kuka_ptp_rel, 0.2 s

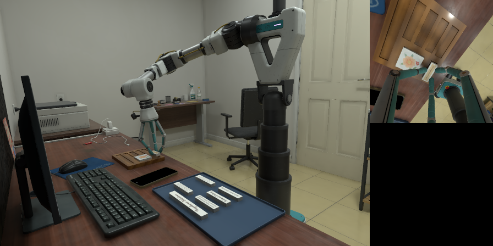R joints 54 65 -75 92 -100 75 32, 435 -341 37, -10 7 -99, -99 11 11, 24, tips 0 -20 200, 15 9 199, -15 9 199. Torso joints 413. Base. Camera 1015 524 355, -65 -74 -18, -74 67 -5

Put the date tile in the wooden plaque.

PTP_REL {A1 -0.02, A2 -0.04, A3 0.02, A4 -0.26, A5 0.04, A6 -0.05, A7 -0.23}
GRIP(9.0)
